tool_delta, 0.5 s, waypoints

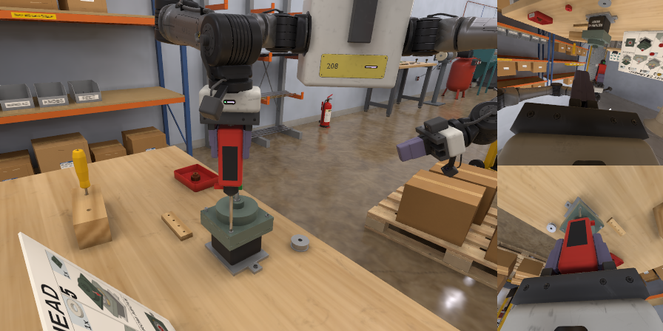R -27 181 481, 0 100 1, -100 0 2, 42. L 362 236 628, -91 42 4, -5 0 -100, 0. Base. Camera 467, 1 41 91, 100 -2 0

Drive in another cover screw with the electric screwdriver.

R498500490500501493490 L501499500499500498501 B500500500
